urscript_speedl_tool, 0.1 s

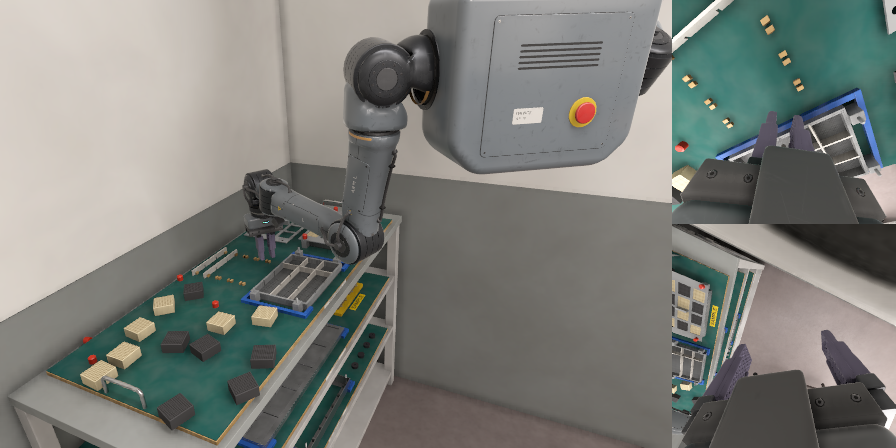R 389 257 1376, 0 100 0, 98 0 18, 94. L -213 590 1108, -1 100 1, 90 0 43, 20. Base. Camera 656, -1 41 91, 100 3 0

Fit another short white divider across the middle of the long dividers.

speedl(in_tool([0.000, 0.000, 0.000, 0.00, 0.00, 0.00]), a=5) # right
rq_move(0) # right
speedl(in_tool([0.068, -0.098, 0.003, -0.04, -0.04, 0.70]), a=5) # left
rq_move(200) # left
set_base([0.000, 0.000, 0.00])
